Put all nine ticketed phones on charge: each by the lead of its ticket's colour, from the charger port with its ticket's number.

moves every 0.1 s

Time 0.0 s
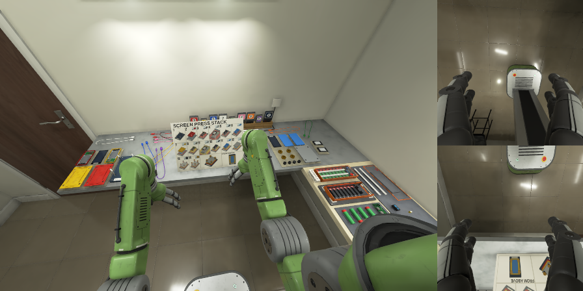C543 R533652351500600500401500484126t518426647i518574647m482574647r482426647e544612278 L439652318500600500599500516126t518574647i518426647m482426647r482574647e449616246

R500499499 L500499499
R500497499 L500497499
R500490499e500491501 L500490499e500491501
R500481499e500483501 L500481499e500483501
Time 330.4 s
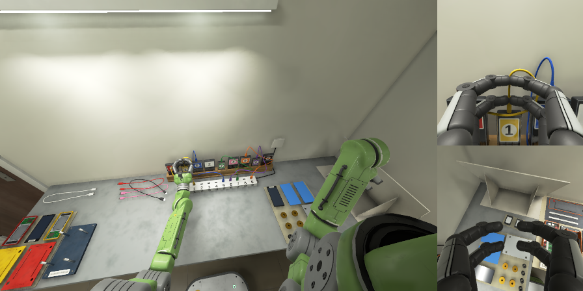C543 R633619334559577526541500409020t519482631i518518631m482518630r482482631e564624273 L450660387487481597599502513000t519505631i518494631m482491630r482506631e451649253

L500503498
L500501499
L500498499
L500497498
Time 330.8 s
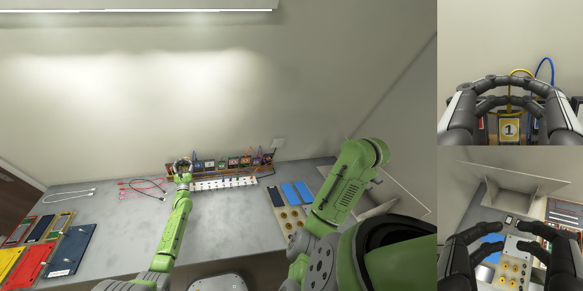C543 R633619334559577526541500409020t519482631i518518631m482518630r482482631e564624272 L450660386488483598599502513000t519505631i518494631m482491630r482506631e452649251

L500496498
hold
hold
hold
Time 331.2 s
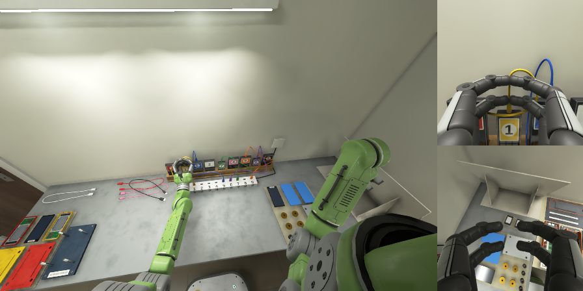C543 R633619334559577526541500409020t519482631i518518631m482518630r482482631e564624272 L450659386488483598599502513000t519505631i518494631m482491630r482506631e452649250

hold
L499499499
hold
L499498498
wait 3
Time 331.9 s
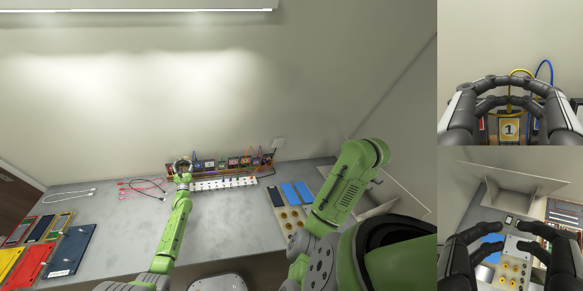C543 R633619334559577526541500409020t519482631i518518631m482518630r482482631e564624272 L450659386488483598599502513000t519505631i518494631m482491630r482506631e451649250

L499501499
L499503499t500476477i500535464r500466466
L499503499t500483484i500528475m500527478r500474477
Lt500498494i500509491m500509492r500492492
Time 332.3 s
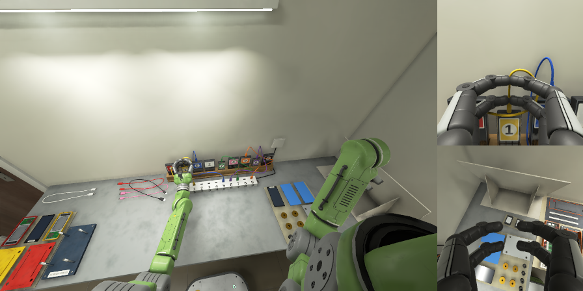C543 R633619334559577526541500409020t519482631i518518631m482518630r482482631e564624272 L450660386488483598599502513000t519505631i518494632m482491630r482506631e451649250

Lt500510500i500493498m500495499r500508499
Lt500511499i500489499m500492500r500510499
L500500499t500511501i500488501m500491502r500511501
Lt500504500i500494501m500495501r500506501
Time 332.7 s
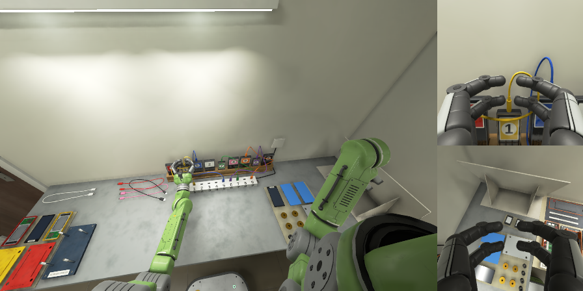C543 R633619334559577526541500409020t519482631i518518631m482518630r482482631e564624272 L450660386488483598599502513017t519517630i518484630m482484630r482516630e452649251

Lr500502501
L499499497
L500497489
L502496478500499500500
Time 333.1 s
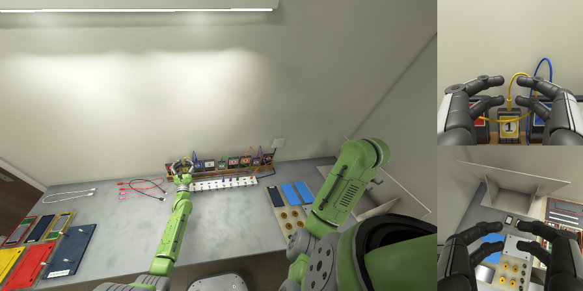C543 R633619334559577526541500409020t519482631i518518631m482518630r482482631e564624272 L450660383487483598599502513017t519517630i518483630m482484630r482517631e451649249

L501496466501496497500
L498495459502492493500
L492497461500486487500
L485501467496481483500
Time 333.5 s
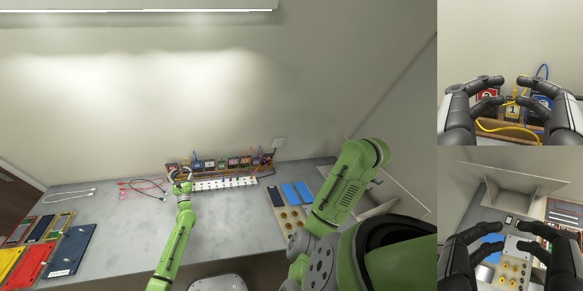C543 R633619334559577526541500409020t519482631i518518631m482518630r482482631e564624273 L448658368472486595596489527017t519517630i518483630m482484630r482517631e451651236

L480505475491480481500
L478508481488481480500
L476508487485482480500
L475508489484483480500
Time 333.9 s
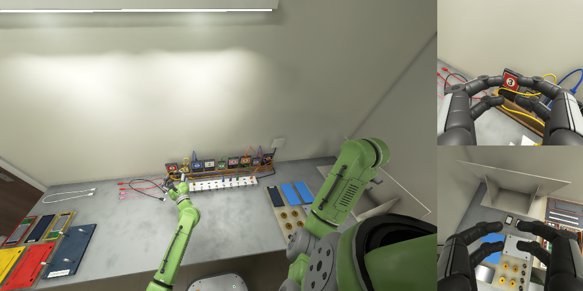C543 R633619334559577526541500409020t519482631i518518631m482518630r482482631e564624272 L438662361448513584580472554017t519517630i518483630m482484630r482516631e450651233

L474507490483485480500
L473507491482486480500
L471506491481487480500
L471507492481488479500
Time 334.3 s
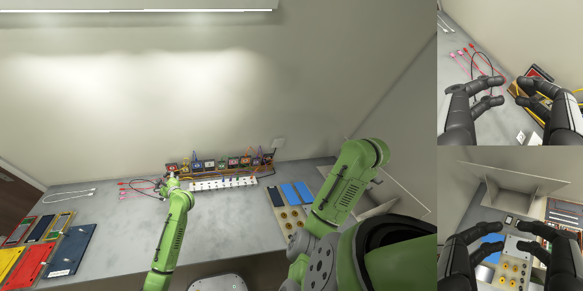C543 R633619334559577526541500409020t519482631i518518631m482518630r482482631e564624273 L427667357442548566559469575017t519517630i518483630m482484630r482516631e451650239

L471507492481490479500
L473507493481492479500
L477509493480493478500
L482510494480494478500
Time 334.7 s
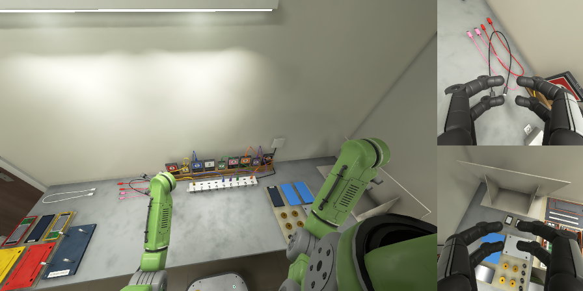C543 R633619334559577526541500409020t519482631i518518631m482518630r482482631e564624272 L418671354453576546543474586017t519517630i518483630m482484630r482516631e450648252

L483511495480495478500
L483513495480496478500
L482515496480497478500
L484516496480497478500
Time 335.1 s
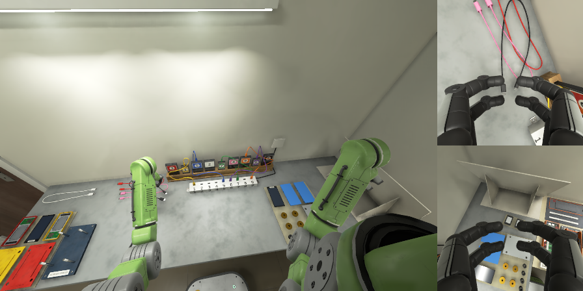C543 R633619334559577526541500409020t519482631i518518631m482518630r482482631e564624272 L412678351482597516531490595017t519517630i518483630m482484630r482516631e442642268

L487515497483498481500
L492514497487498485500
L496515498493499492500
L499515498497500497500
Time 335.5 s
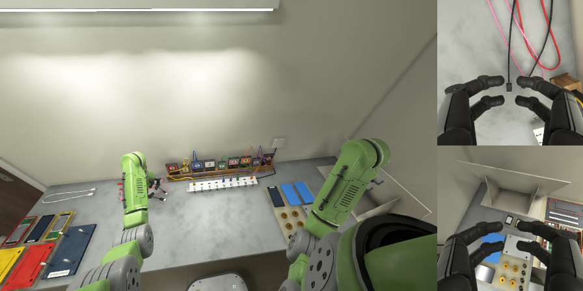C544 R633619333559577526541500409020t519482631i518518631m482518630r482482631e565624272 L410684350500600500528500596017t519517630i518483630m482484630r482516631e435635278

L500510498
L500503499
hold
hold
hold
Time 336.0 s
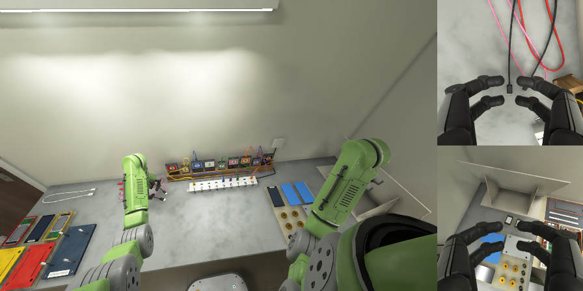C543 R633619334559577526541500409020t519482631i518518631m482518630r482482631e564624272 L409686350500600500528500596017t519517630i518483630m482484630r482516631e434635278

hold
L501506497500496500500t500499500
L502513495500491500500
L502518495500488500500
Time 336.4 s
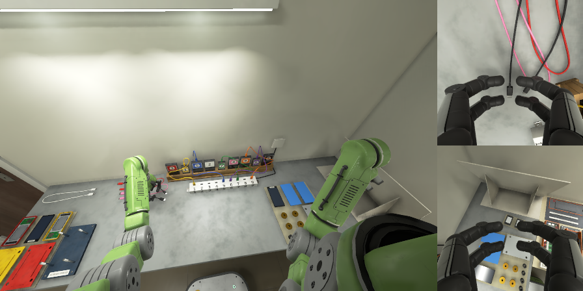C543 R633619334559577526541500409020t519482631i518518631m482518630r482482631e564624272 L410690349500600500520500598016t519516630i518483630m482484630r482516631e435636277

L502517496501487500500
L501517496501488501500
L501516497500490501500
L501515498500494500500
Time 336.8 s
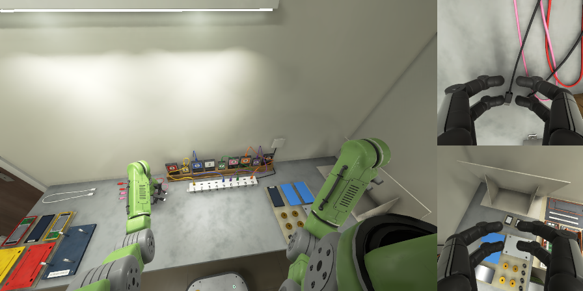C543 R633619334559577526541500409020t519482631i518518631m482518630r482482631e564624272 L411697348500600500505500600016t519516630i518483630m482484630r482516631e436638276

L500515499
L499512499
L499509499
L500506499
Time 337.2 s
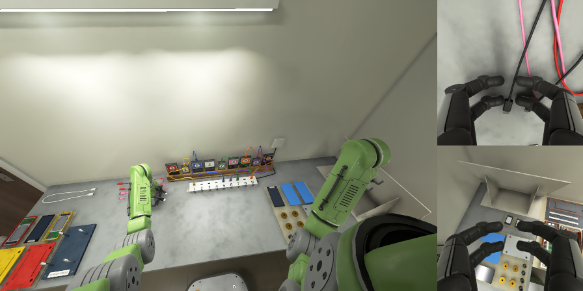C543 R633619334559577526541500409020t519482631i518518631m482518630r482482631e564624272 L410702348500600500504500600016t519516630i518483630m482484630r482516631e436638275

L500504499
L500502499
hold
Li500501501m500501501r500500501
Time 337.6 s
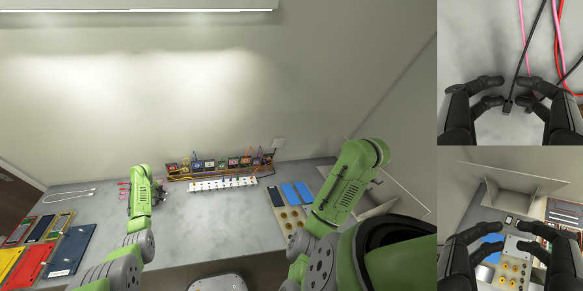C543 R633619334559577526541500409020t519482631i518518631m482518630r482482631e564624272 L410702349500600500504500600016t519516630i518484630m482484630r482516630e436638276

Lt500498501i500502501m500502501r500498501
Lt500496501i500504501m500504501r500496501
Lt500496500i500505500m500505500r500495500
Lt500496500i500505500m500505500r500495500
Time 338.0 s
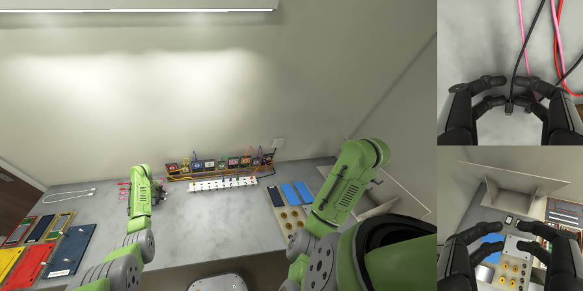C543 R633619334559577526541500409020t519482631i518518631m482518630r482482631e564624272 L410702349500600500504500600008t519512631i518488630m482488630r482512630e436638276

Lt500497500i500505500m500505500r500495500
Lt500497500i500505500m500499500r500495500
Lt500497500i500505500r500495500
Lt500496500i500505500r500495500
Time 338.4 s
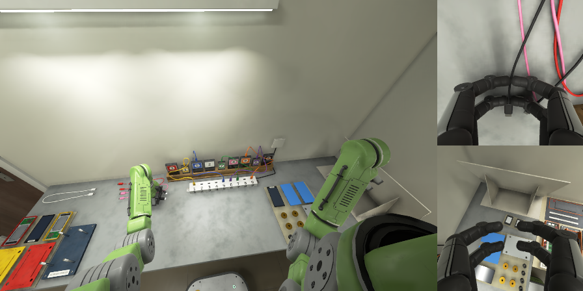C543 R633619334559577526541500409020t519482631i518518631m482518630r482482631e564624272 L410702349500600500504500600000t519508630i518493630m482488630r482507630e436638276

Lt500496500i500505500r500496500
Lt500496500i500505500r500495500
Lt500497498i500506497m500506498r500495497
Lt500496497i500507496
